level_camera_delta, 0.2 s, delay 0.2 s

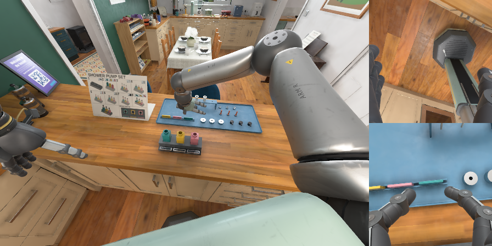R 21 507 569, 11 82 56, 99 -3 -16, 38, tips 0 -29 145, 23 102 129, 0 27 147, -23 103 129. L -391 350 163, 0 100 0, 98 0 22, 126, tips 0 76 145, 23 -74 147, 0 -74 147, -23 -74 147. Base. Camera 1589, 0 75 66, 100 0 0

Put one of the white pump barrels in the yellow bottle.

R573505592501486500501t500500500m500500500r500500500 L500500500 B500500500
